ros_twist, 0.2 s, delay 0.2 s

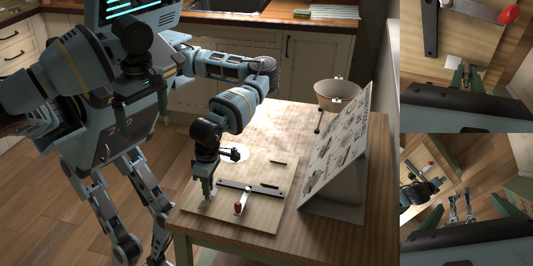R 397 -170 389, 0 0 -100, 0 -100 0, 110. L 415 21 56, 0 -1 -100, 34 -94 1, 18. Base. Camera 1018 -642 853, -57 61 -55, 75 67 -4

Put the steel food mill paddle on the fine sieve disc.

right_twist: {linear: {x: 0.000, y: 0.000, z: 0.000}, angular: {x: 0.00, y: 0.00, z: 0.00}}
right_gripper: {position: 0.110}
left_twist: {linear: {x: 0.000, y: 0.000, z: 0.081}, angular: {x: 0.00, y: 0.00, z: 0.00}}
left_gripper: {position: 0.000}
cmd_vel: {linear: {x: 0.000, y: 0.000}, angular: {z: 0.00}}
